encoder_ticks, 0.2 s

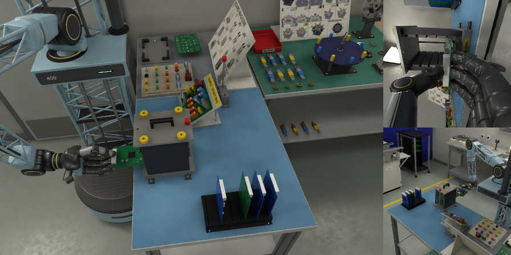R joints 18 71 -3 126 74 85 -16, 440 132 74, 3 100 -6, -1 -6 -100, 7, tips 0 -17 175, 30 13 178, 0 14 177, -30 14 177. Torso joints 629. Base. Camera 1102 378 928, -66 7 -75, 14 99 -4
2251,2851,2012,3478,2887,3014,1865,7,0,-17,175,30,13,178,0,14,177,-30,14,177,629,0,0,2048

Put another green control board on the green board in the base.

2229,2853,2041,3491,2926,2995,1855,0,0,5,165,30,1,173,0,2,173,-30,2,172,629,0,0,2048
